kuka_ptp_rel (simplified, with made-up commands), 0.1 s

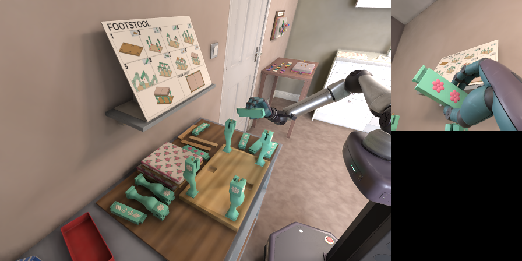R joints 85 89 53 95 -122 -72 51, 508 -129 257, 54 84 -11, 36 -11 93, 33, tips 16 21 124, 24 70 125, 6 70 125, -10 43 56, -22 42 51. Torso joints 741. Base. Camera 467 677 659, 29 -78 -55, -93 -36 1

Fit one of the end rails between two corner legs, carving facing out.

PTP_REL {A1 -1.89, A2 1.27, A3 0.62, A4 -2.44, A5 -2.25, A6 -3.20, A7 1.00}
GRIP(18.3)
